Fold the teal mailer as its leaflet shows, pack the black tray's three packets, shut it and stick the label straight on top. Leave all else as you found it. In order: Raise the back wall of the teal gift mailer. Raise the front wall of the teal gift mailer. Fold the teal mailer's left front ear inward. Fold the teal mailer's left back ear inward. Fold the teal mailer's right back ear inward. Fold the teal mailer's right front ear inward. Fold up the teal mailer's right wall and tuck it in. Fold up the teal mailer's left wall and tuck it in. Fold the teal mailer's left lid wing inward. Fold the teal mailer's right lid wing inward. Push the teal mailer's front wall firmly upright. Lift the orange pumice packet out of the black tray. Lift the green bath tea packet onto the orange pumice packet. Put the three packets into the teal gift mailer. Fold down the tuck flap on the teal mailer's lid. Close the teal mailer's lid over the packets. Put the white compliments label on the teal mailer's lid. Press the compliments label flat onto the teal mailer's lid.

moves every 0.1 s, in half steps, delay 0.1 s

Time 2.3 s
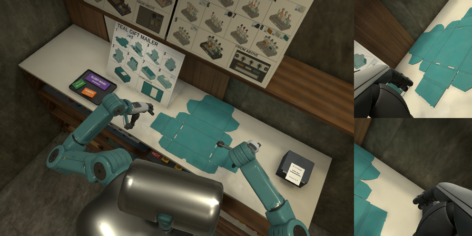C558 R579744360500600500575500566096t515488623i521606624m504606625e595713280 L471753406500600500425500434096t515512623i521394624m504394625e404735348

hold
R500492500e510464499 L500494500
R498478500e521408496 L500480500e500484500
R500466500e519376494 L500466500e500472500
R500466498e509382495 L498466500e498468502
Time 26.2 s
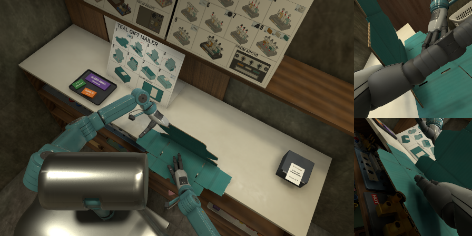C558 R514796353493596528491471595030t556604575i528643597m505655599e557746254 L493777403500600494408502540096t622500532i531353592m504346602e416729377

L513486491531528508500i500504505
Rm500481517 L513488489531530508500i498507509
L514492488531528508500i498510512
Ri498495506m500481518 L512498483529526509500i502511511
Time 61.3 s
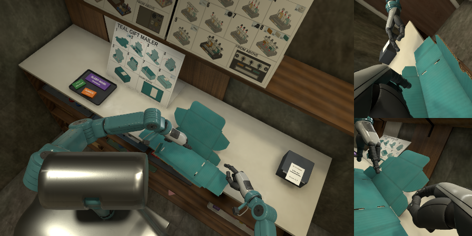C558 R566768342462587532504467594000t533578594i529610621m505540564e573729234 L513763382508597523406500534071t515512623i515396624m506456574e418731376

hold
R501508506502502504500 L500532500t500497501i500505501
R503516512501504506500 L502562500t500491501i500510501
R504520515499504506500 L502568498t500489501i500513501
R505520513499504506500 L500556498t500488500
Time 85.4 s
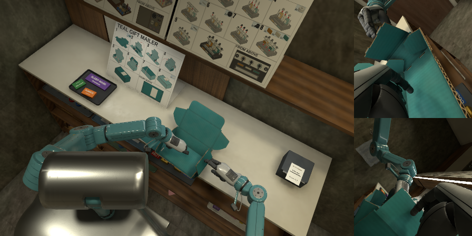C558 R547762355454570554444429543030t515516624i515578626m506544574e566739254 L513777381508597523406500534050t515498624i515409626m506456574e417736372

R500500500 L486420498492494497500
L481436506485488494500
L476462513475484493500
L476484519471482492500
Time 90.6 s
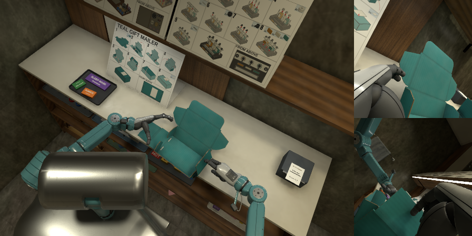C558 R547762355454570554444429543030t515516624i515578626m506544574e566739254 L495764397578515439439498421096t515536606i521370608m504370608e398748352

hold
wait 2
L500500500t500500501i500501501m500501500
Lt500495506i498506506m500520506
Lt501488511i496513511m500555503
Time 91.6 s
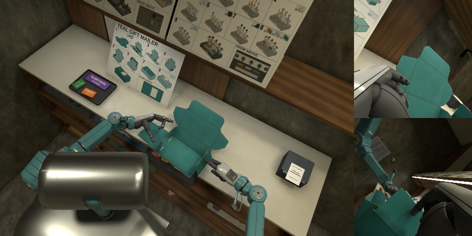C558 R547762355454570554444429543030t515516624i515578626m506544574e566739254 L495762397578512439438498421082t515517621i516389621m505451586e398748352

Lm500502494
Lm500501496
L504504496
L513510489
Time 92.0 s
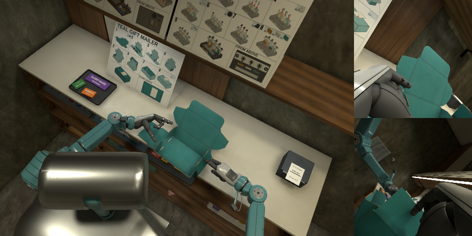C558 R547762355454570554444429543030t515516624i515578626m506544574e566739254 L495762397578512439438498421072t515513623i515395624m506456575e398748352

L518514486
L518512486
L511514491
L507518495
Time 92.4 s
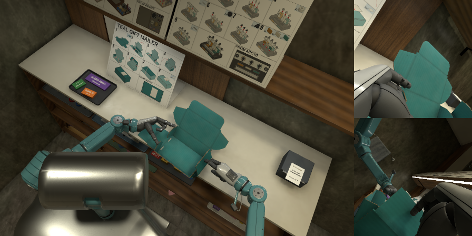C558 R547762355454570554444429543030t515516624i515578626m506544574e566739254 L499764394578512439438498421072t515512623i515395624m506456574e400749351

L504520496
L502520498
L500516500
L498512500
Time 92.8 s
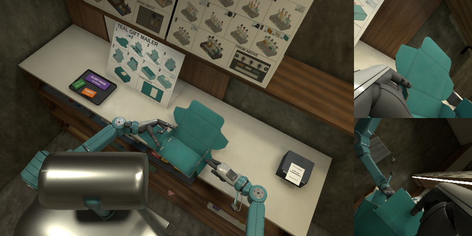C558 R547762355454570554444429543030t515516624i515578626m506544574e566739254 L499768394578511439438499421072t517513623i517395624m506456574e403750350

hold
L500508500t496499500i497499499
Lt495499500i496498499
hold
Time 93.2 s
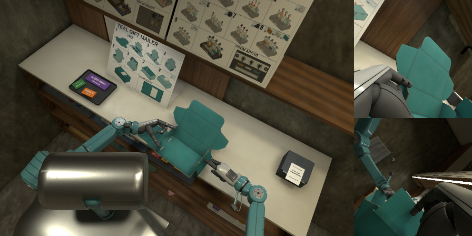C558 R547762355454570554444429543030t515516624i515578626m506544574e566739254 L499768394578511439438499421071t518512623i518396624m506456574e403750350

Lt494500500i495498499
Lt493500500i495499499
hold
Lt493499500
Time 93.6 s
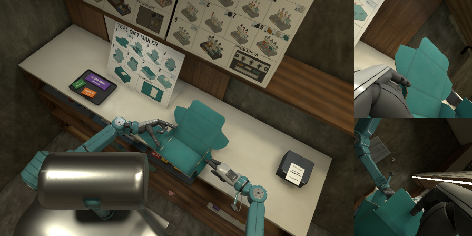C558 R547762355454570554444429543030t515516624i515578626m506544574e566739254 L499768394578511439438499421073t517512623i516393623m506456574e403750350

Lt493500500i496502500
Lt493497500
Lt497489501i499507502
L498510498t498486501i499513502
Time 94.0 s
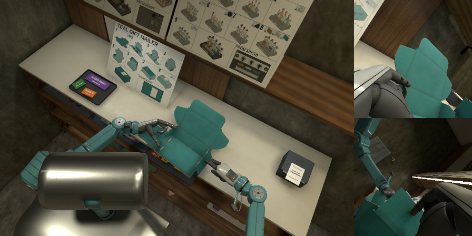C558 R547762355454570554444429543030t515516624i515578626m506544574e566739254 L499768394578511439438499421072t517512623i516393623m506456574e403750350

Lt498487501i499518502
L498510498500500502500i498516501
Lt500496499i498513500
L498510498500500504500t499498498i498512500
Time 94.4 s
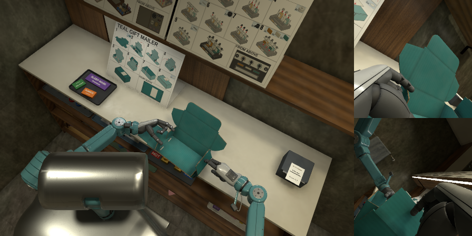C558 R547762355454570554444429543030t515516624i515578626m506544574e566739254 L499768394578512439438500421047t517496626i518411626m506456574e403750349

Lt498494499i497511500
L498510498t498489500i498505500
L498510498500500502500t498489500i498503500
L498510498502500504500t498497500i499504499
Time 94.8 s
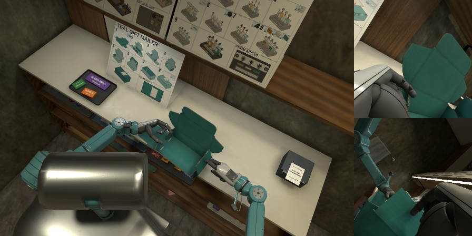C558 R547762355454570554444429543030t515516624i515578626m506544574e566739254 L499768394578513439438499421034t517489625i517423626m506456574e403750349

L500510498t498496500i499507499m500500497
L500510498t498497499i499506499
L498510498500500502500t498495499m500500497
Li499499500m500500497
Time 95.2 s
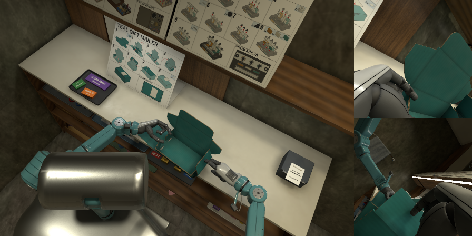C558 R547762355454570554444429543030t515516624i515578626m506544574e566739254 L499769394578514439439500421025t518483624i517430625m506456572e402750349

L498508498i498497500m500500497
L500508498502500502500t497501500i498495500m500500497
Lm500500499
L498510498i498495501m500500501
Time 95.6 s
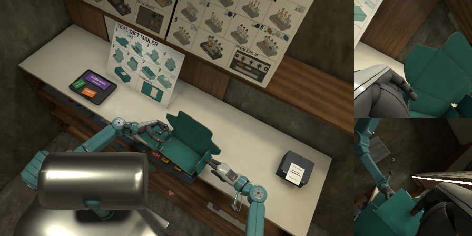C558 R547762355454570554444429543030t515516624i515578625m506544574e566739254 L499769393578515439439501421022t518480624i517430624m506456568e402750349

L498510498500500504500t497502500i498495501m500500502
L498512498m500500503
Lt497503500
L498512498500500502500i499496500m500500502
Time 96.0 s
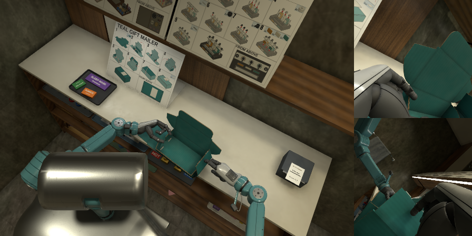C558 R547762355454570554444429543030t515516624i515578625m506544574e566739254 L499769393578516439439500421023t518480624i516429625m506456571e402750349

L498514498502500504500
Li499496500m500500501
Lm500500501
hold
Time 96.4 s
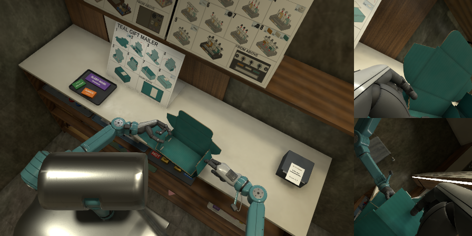C558 R547762355454570554444429543030t515516624i515578625m506544574e566739254 L499769393578517440439501421024t519481624i517428625m506456572e401750349

L500514498
L498514496502500504500
L498516496
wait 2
Lm500500501
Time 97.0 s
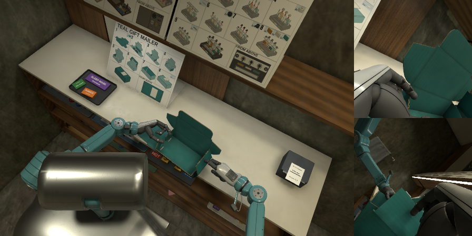C558 R547762355454570554444429543030t515516624i515578625m506544574e566739254 L498769393578519440439501421024t520481624i517428625m506456573e401750349

L500516496502500504500
L498518496
L498518496
hold
hold
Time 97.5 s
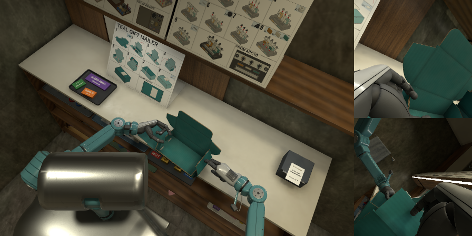C558 R547762355454570554444429543030t515516624i515578625m506544574e566739254 L498769393578520440439502421023t521480624i517428625m506456573e401750349

Lt495501500i498504500
Lt495498500i499507499m500500497
L500518496t495497500i499507499
L502516498t494497500m500500497
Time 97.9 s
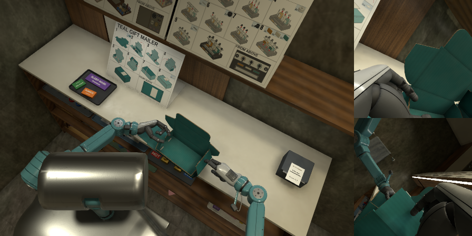C558 R547762355454570554444429543030t515516624i515578625m506544574e566739254 L498770393578520440439501421017t522478624i517434624m506456572e400750349

Lm500500497
Lt494499500m500500497
L500514496m500500497
Lt495502500i498496501m500500497
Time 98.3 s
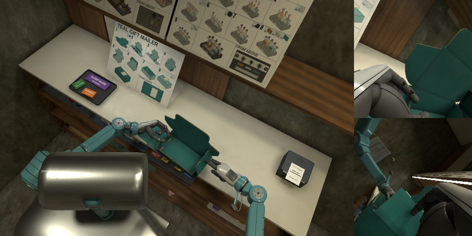C558 R547762355454570554444429543030t515516624i515578625m506544574e566739254 L499770393578520440439501421012t520474623i517437624m506456568e401750349

L502516498t495504500i498495501m500500499
Li498494502m500500501
Lt495505501m500500503
Li498493501m500500503
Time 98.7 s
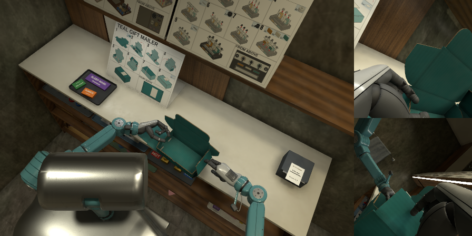C558 R547762355454570554444429543030t515516624i515578625m506544574e566739254 L499770393578520440439502421012t520474623i517438624m506456567e401750349

Lm500500503
Li498492501m500500503
hold
Lm500500502
L502516498
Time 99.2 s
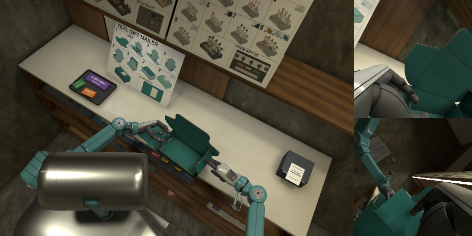C558 R547762355454570554444429543030t515516624i515578625m506544574e566739254 L499770393578520440439502421013t520475624i517438624m506456571e401750349

L502518500
L504518502
L504518504m500500501
hold
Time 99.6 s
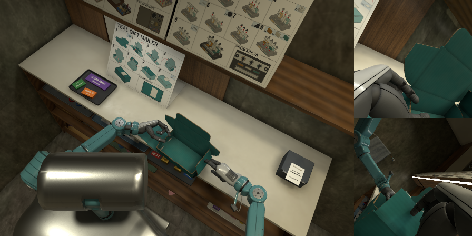C558 R547762355454570554444429543030t515516624i515578625m506544574e566739254 L499770393578520440439502421014t519476624i518438624m506456572e402750350

hold
R499502506
R482506518
R466512532
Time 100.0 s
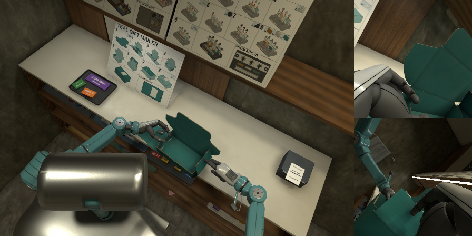C558 R546762355454570554444429543030t515516624i515578625m506544574e566739254 L500770394578520440439502421014t519477624i518439624m506457573e402750350

R460518535496500498500
R466522532493500493500
R473522523488500484500e510490517
R482520518482500478500e524478515
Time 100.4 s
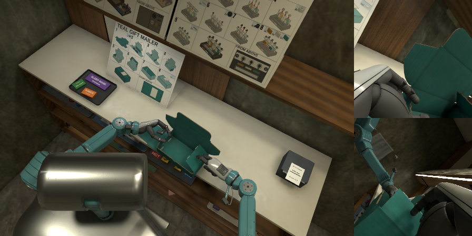C558 R539765361456573552442433545030t515516624i515578625m506544574e563741259 L500770394578520440439502421014t519477624i518439624m506457573e402750350

R488518513479500473500
R491514511479500473500
R493510509481500474500
R491508509481500476500
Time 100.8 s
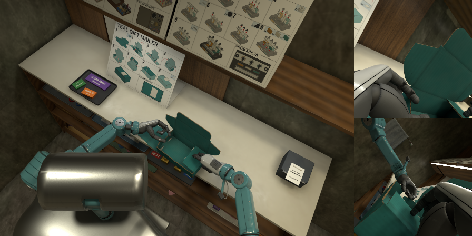C558 R536769363471587541431452554030t515516624i515578625m506544574e569736262 L500770394578520440439502421014t519477624i518439624m506457573e402750350

R491508509479500475500
R491508511479500473500
R491510509477500471500
R493510509477500471500
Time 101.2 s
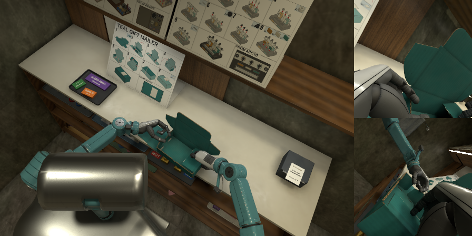C558 R535770364488595527424474559030t515516624i515578625m506544574e572731268 L500770394578520440439502421014t519477624i518439624m506457573e402750350

R495510507477500471500
R495510507479500473500
R497508506486500482500
hold
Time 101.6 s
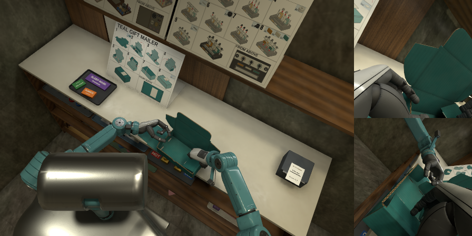C558 R534772365507599513421498561030t515516624i515578625m506544574e572727277 L500770394578520440439502421014t518476624i518439624m506457573e402750350

hold
hold
hold
R504504498t500503500
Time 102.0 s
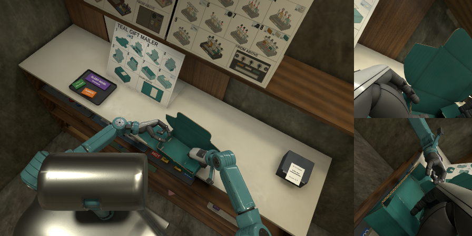C558 R534772365509599512421500561031t515515624i515579625m506544574e572727279 L500770394578520440439502421014t518476624i518439624m506457573e402750350

R508504497t500505500
R509504495
R509504495t500504500i500499500
R508504497t500504500i501500500
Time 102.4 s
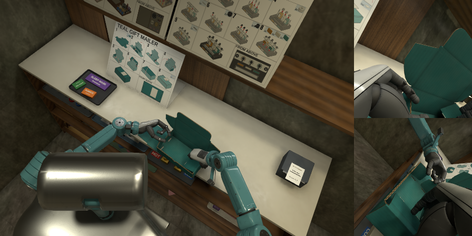C558 R535772364509599512421500561028t515520624i515581626m506544574e572727278 L500770394578520440439502421014t518476624i518439624m506457573e402750350

R508504497500500502500t500504500
R508504497t500504500i501500500
R508504497t500504500i500500499
R506504497t500504500i499500500
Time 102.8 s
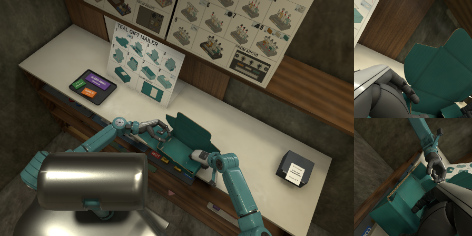C558 R537773363508599512421499561026t515524624i515585625m506544574e573727277 L500770394578520440439502421014t518476624i518439624m506457573e402750350

R506504497i500499500
R506504499500500500500t499503500
R506504499t500503500i501499500
R506502499502500502500t500503500
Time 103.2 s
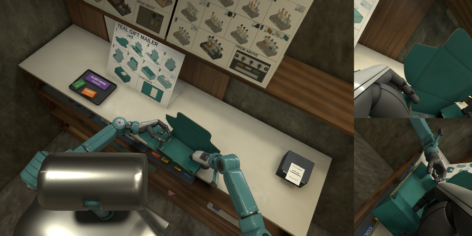C558 R537773362508599512421499561023t515528624i515588625m506544574e573727275 L500770394578520440439502421014t518476624i518439624m506457573e402750350

R506502499504500504500t500503500
R506502499509500513500t500503500
R506504497514500520500i500498501
R506504497518500522500t500502500
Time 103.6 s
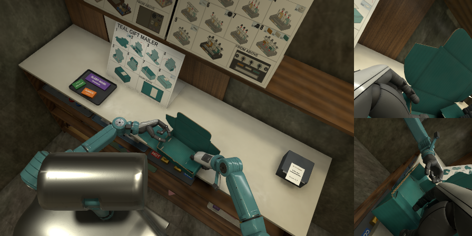C558 R538773361501599517421491561021t515531624i515590625m506544574e574727273 L500770394578520440439502421014t518476624i518439624m506457573e402750350

R506504499518500522500t500502500
R506504499514500520500t500503500i501500500
R504504500510500515500
R504502500507500509500t499503500
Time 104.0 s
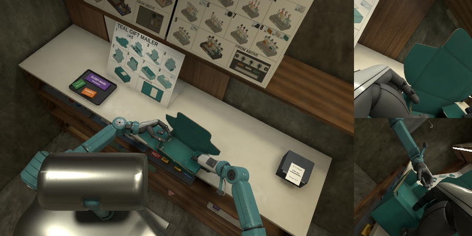C558 R538773361487595528424472559019t516534624i515592625m506544574e573730266 L500770394578520440439502421014t518476624i518439624m506457573e402750350

Rt500503500i500499500
Rt500504499i500492501m500500499
Rt500504498i500491501m500500498
Rt500505498i500490501m500500497
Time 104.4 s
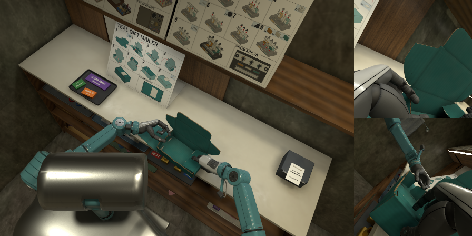C558 R539773361485594530425469558017t515535625i515591625m506544574e573731264 L500770394578520440439502421014t518476624i518439624m506457573e402750350

Ri500493500
Ri500495500m500500498
hold
Rt501505498
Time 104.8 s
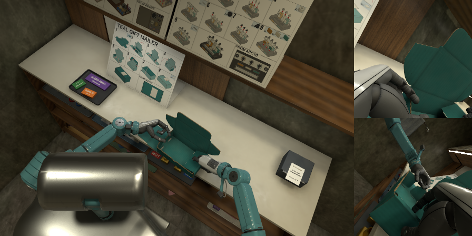C558 R539773361485594530425469558014t515536624i515587626m506544571e573731265 L500770394578520440439502421014t518476624i518439624m506457573e402750350

R500502504495500495500
R497500506488500484500
R495500507481500476500e512474536
R493500507477500471500t500504499
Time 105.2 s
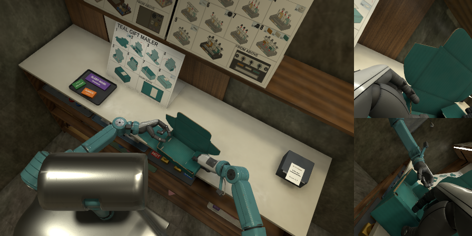C558 R538773361491596525423478560014t516537623i515586626m506544571e573730266 L500770394578520440439502421014t518476624i518439624m506457573e402750350

R495502507477500471500
R495502505477500471500t500505499
R495502505477500471500
R495504505477500471500t500505499i500498500
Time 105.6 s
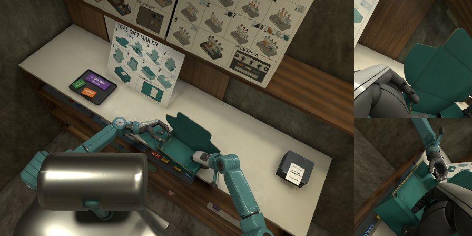C558 R538773361512599509421504561012t515537623i515585626m506544571e574725276 L500770394578520440439502421013t518476624i518439624m506457573e403750350

R497504506481502476500t501506499i501496500m500500499
Rt501507498i501495500
R500502504496500496500t501509498i501494500
Rt500511497i500493500m500500499
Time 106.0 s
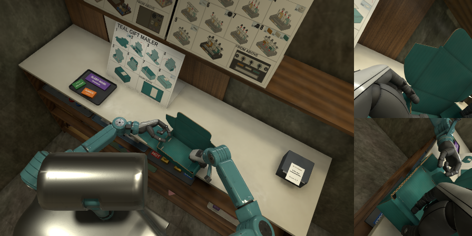C558 R538773361525597499423521561010t516538624i515582626m506544570e572723284 L500770394578520440439502421013t518476624i518439624m506457573e403750350

Rt500512496i500492499
Rt501513496i501491499m500500498
Rt501515495i501490499
Rt501516494i501490499
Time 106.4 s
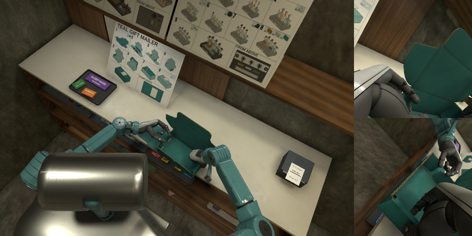C558 R538773361526597498423521560006t516540624i515579625m506544569e572723284 L500770394578520440439502421013t518476624i518439624m506457573e403750350

Rt501517494i500490499m500500499
Rt501518494i500491499m500500499
Rt502519493i501491499
Rt502519492i501491498m500500499
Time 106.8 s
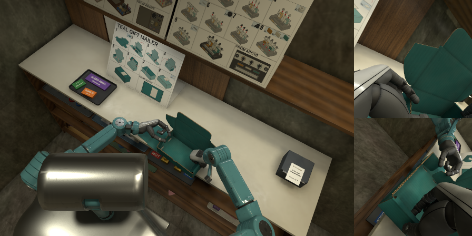C558 R539773361526597498423522560002t516542624i515574625m506544567e572723284 L500770394578520440439502421013t518475624i518439624m506457573e403750350

Rt502520491i501491498m500500499
R497502506502498504500i501490498m500501498
R497502506507498509500t502521490i501489498
R498502504511500513500t502522490i501488498
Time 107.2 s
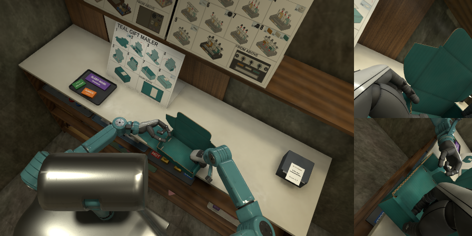C558 R539773361524597499423520560001t516543624i516573625m506544566e573723284 L500770394578520440439502421013t518475624i518439624m506456573e403750350

R496502504510500515500t502522489i502487497m500500499
R495502505510500515500t502523489i502486497
R497502506510500515500i502485496m500500499
R496500504512498516500t502524488i501485496m500500499
